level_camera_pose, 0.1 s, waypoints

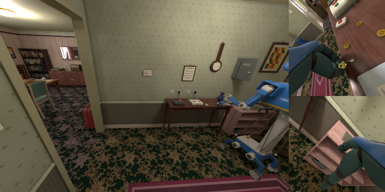R 2048 864 1389, 4 100 0, -3 0 100, 96, tips 15 -12 123, 21 106 124, 4 106 125. L 1400 830 1530, -2 100 -1, 97 2 24, 12, tips 15 -33 124, 21 -60 125, 4 -59 126. Base. Camera 838, 1 40 92, 100 -3 0
R999716597504600500497500600096t500500500i500500500m500500500 L850707632498600499597502524012t500500500i500500500m500500500 B500500500

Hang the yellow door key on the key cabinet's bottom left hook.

L850707632497600499597503524000t501491497i500506498m500503498
